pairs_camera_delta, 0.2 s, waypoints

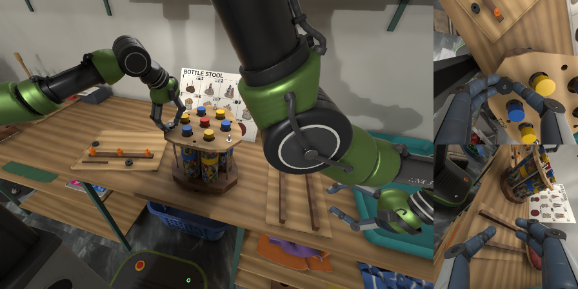R 301 142 497, -62 4 78, -3 -100 3, 32, tips 0 -25 145, 12 24 147, -12 24 147. L -152 -67 647, -1 77 63, 73 -42 53, 20, tips 0 19 144, 12 -18 146, -12 -19 146. Base. Camera 604, 0 -77 -64

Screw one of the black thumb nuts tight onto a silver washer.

R: position x=+0 y=+0 z=+0 rotation rx=+0.1 ry=+0.0 rz=+0.0 grip=-1 thumb thumb_x=+0 thumb_y=+0 thumb_z=+0 index index_x=+0 index_y=+0 index_z=+0 middle middle_x=+0 middle_y=+0 middle_z=+0 | L: position x=-1 y=-1 z=+0 rotation rx=+0.2 ry=+1.8 rz=+0.9 grip=+3 thumb thumb_x=+0 thumb_y=+2 thumb_z=+0 index index_x=+0 index_y=-3 index_z=+0 middle middle_x=+0 middle_y=-2 middle_z=+0 | base forward=+0 left=+0 turn_left=+0.0
